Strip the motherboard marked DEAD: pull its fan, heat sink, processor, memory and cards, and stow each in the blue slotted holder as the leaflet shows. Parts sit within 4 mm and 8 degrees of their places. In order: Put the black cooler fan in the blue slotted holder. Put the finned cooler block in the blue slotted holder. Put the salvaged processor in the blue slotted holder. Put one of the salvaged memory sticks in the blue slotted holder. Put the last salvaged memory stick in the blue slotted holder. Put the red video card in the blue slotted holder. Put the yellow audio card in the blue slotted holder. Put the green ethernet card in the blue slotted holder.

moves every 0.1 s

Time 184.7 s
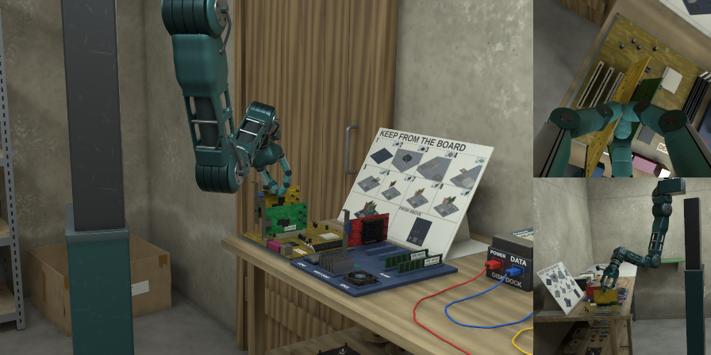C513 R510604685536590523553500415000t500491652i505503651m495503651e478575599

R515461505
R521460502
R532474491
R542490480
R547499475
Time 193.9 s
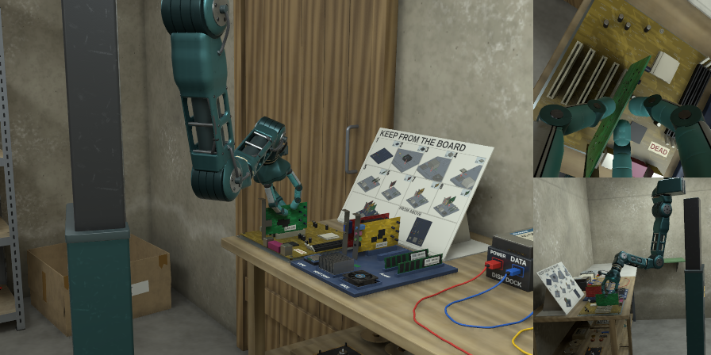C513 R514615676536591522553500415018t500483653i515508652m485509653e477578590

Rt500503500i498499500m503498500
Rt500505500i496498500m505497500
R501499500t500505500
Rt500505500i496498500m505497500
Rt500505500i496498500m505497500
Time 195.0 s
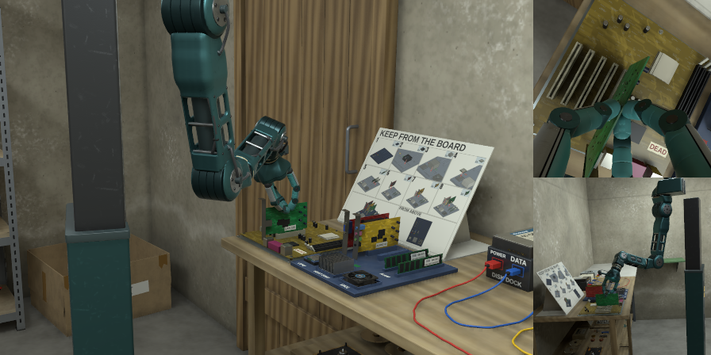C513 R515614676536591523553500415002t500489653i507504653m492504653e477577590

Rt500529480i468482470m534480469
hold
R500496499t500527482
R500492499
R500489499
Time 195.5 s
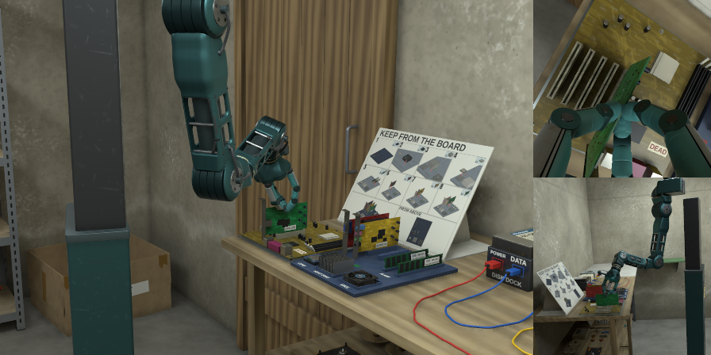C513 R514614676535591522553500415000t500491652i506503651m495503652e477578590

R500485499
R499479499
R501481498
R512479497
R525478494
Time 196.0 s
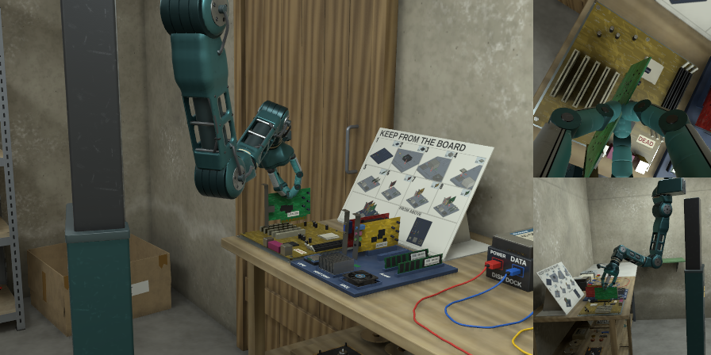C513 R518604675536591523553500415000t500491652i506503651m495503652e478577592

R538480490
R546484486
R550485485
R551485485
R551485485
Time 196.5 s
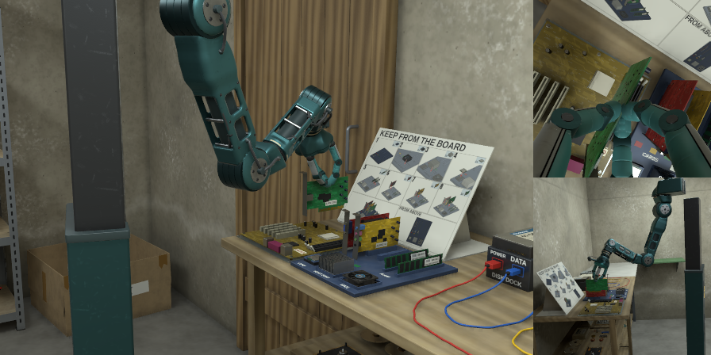C513 R543595668535591523553501415000t500491652i506503651m495503652e490573597

R550486485
R548487480
R545489474500501499500
R539493465
R533496458
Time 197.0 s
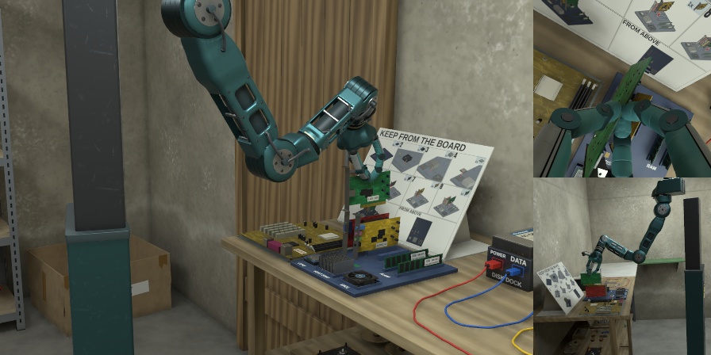C513 R567590654536591523553500415000t500491652i506503651m495503652e505568596

R529499454
R527502455
R519513461
R508525468
R497535479
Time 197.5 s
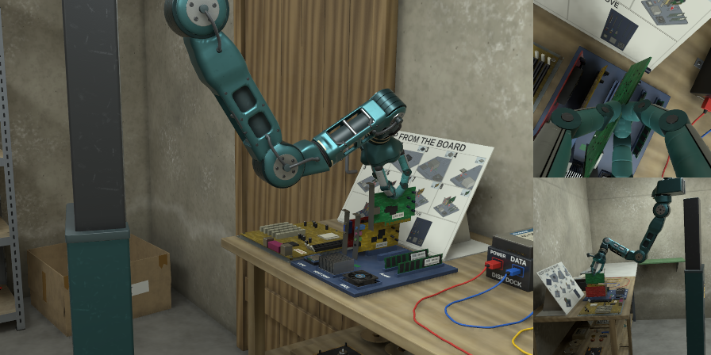C513 R577595635536590523553501415000t500491652i506503651m495503652e508569587

R491538489
R493533496
R497525499
R500513500
R500505500
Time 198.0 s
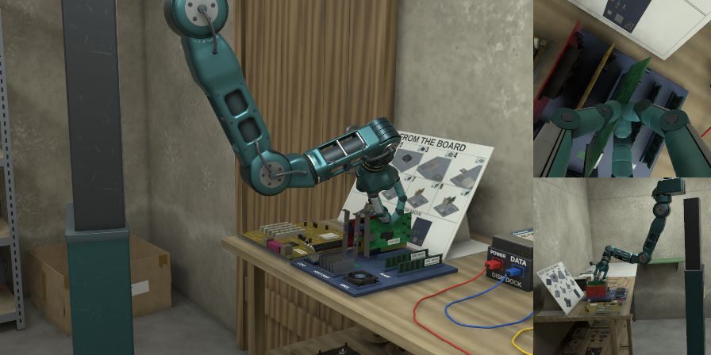C513 R574610632536590523553500415000t500491652i506503651m495503652e502572584

R500500500
hold
hold
R500500500
R500501500499499501500
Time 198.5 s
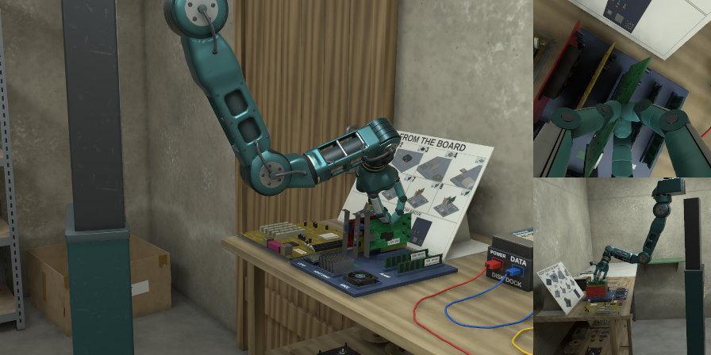C513 R574610632536591522553500415000t500491652i506503651m495503652e502572584

R500502500
R500502500500498501500
R499503500
R499504500
R499505500
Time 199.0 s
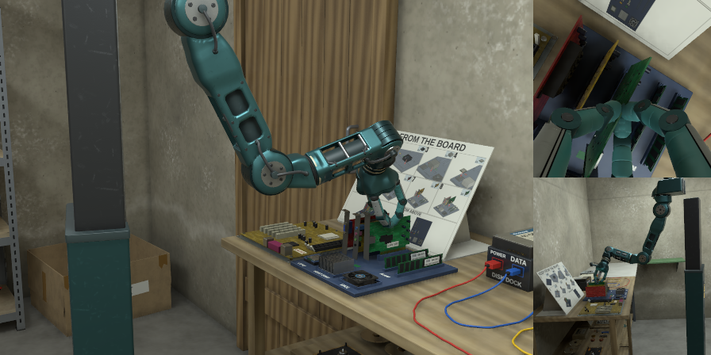C513 R574612632534591523555500416000t500491652i506503651m495503652e502572584

R500506500
R500506500
R500506500
R500504500
hold
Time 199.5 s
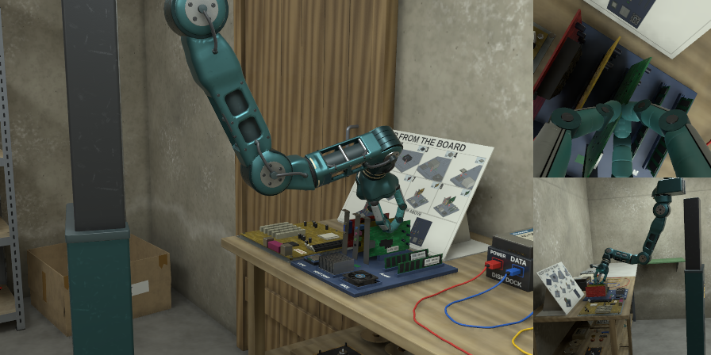C513 R574615632534591523555500416000t500491652i506503651m495503652e502572584

hold
Rt500514492i483490488m518490487
Rt500499500i499500500m501500500
Ri501500500m499500500
Rt500499500i501501500m499501500
Rt500499499i501501499m499501499
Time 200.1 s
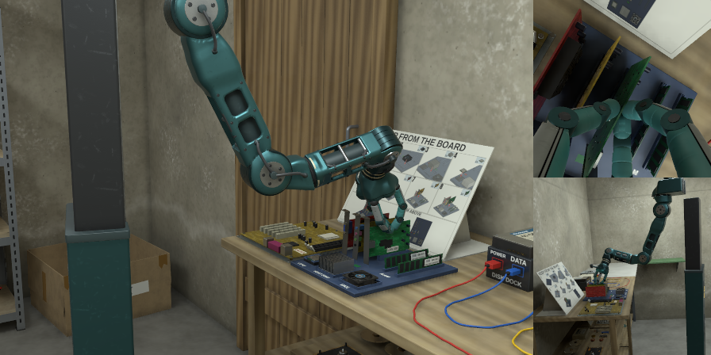C513 R574615632534591523555500416003t500488653i508504652m493504652e502572584

Rt500498499i502501499m498501499
Rt500495500i505503500m493504500
Rt500494500i505503501m492505500
Rt500497500m494503501
Ri503501501
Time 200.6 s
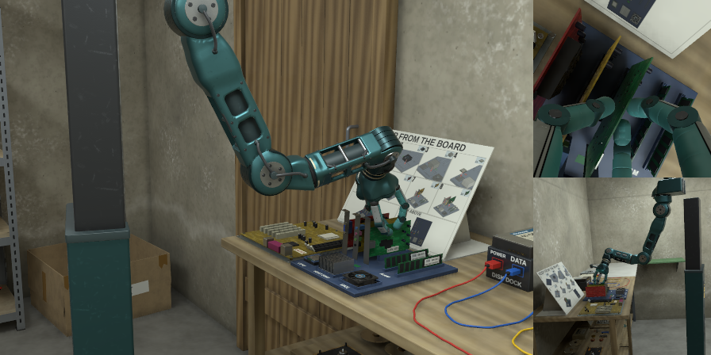C513 R574615632534591523555500416016t500482652i512507652m486508652e502572584

Rt500501500
hold
Rm501500500
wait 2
R500493500t500494500i506503500m495503500
R500484500t500489500i511506500m490506500
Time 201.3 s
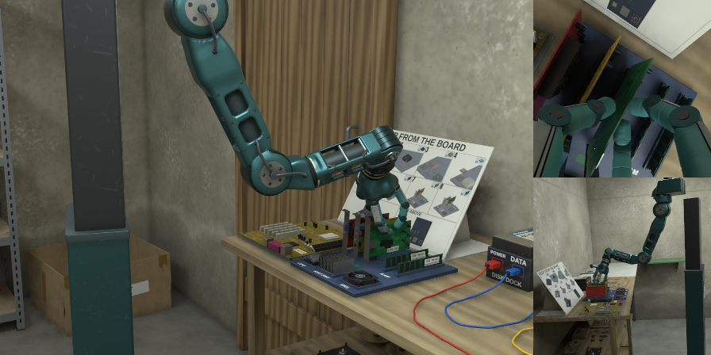C513 R574614632534591523555500416018t500482652i515508653m485509652e502572584

R499476499t500484500i514508500m486508500
R496471497501501499500t500483500i516509500m484509500
R486468490504505496500t500482500i516509500m484510500
R474468482508508493500t500482500i517510500m483510500
R467469478510509491500t500482500i517510500m483510500
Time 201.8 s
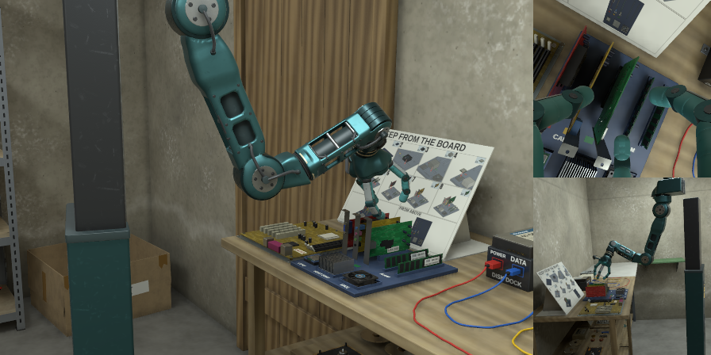C513 R569599628541587526549503413069t500456652i537521653m463521653e495575581

R465470476511510491500t500482500i517510500m483510500
R465471476511510490500t500482500i516509500m484509500
R466471477511510490500t500482500i516509500m484509500
R469474480510510491500t500485500i516509499m484509499
R472477482509509492500t500483500i516509499m484509499
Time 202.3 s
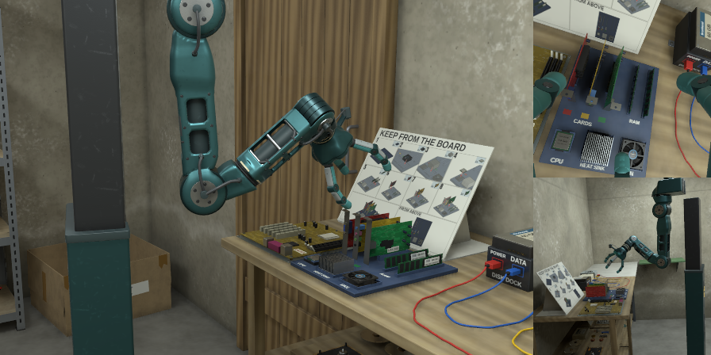C513 R551582616560573533534514407127t500428653i562536653m438536653e468579573

R478482485507507494500t500490500
R485487489505505496500t500493500
R493493495t500496499i502501500
R498498499501501499500t500498500
hold
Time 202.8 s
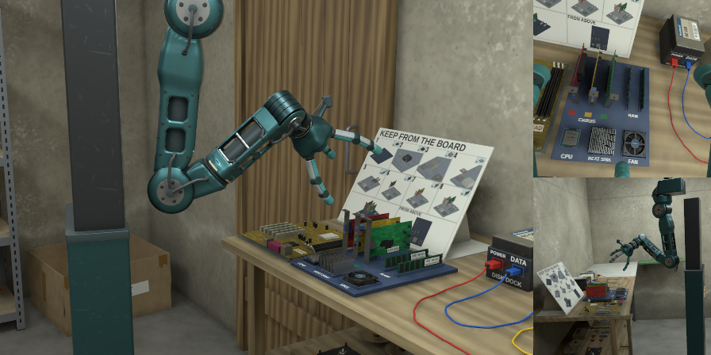C513 R544576611567566534528519406148t500415652i573542652m427542652e456578573

hold
hold
hold
hold
hold
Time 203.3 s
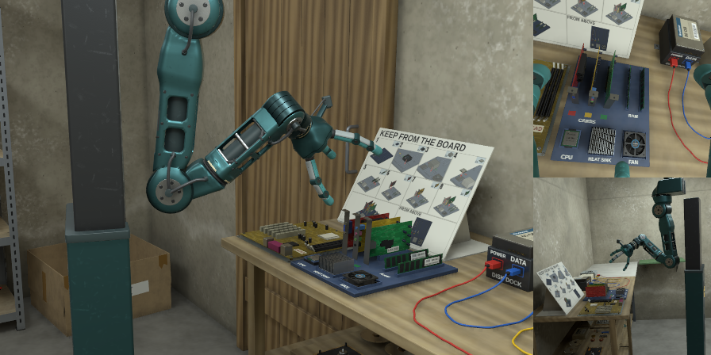C513 R544576611568566534528519406148t500415653i573542652m427542652e456578573

hold
hold
hold
hold
hold
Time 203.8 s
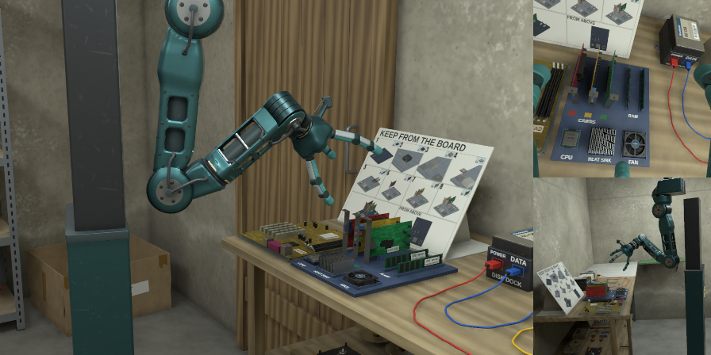C513 R545576611568566534528519406148t500415653i573542652m427542652e456578573

done
